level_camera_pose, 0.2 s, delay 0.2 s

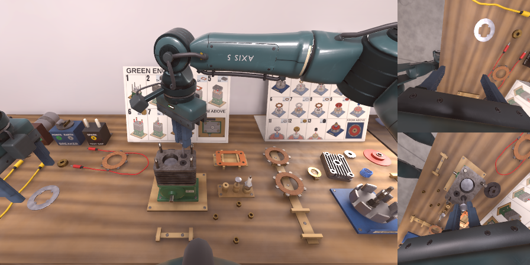R -39 294 324, 0 100 0, -74 -1 68, 17. L -362 322 231, 0 100 0, 1 0 100, 84. Base. Head 0 40. Camera 507, 0 64 77, 100 0 0
R490574331500600500426499568017 L410580308500600500501500600084 B500500500 E500500

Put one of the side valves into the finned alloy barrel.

R490583331500600500426499568012 E499500
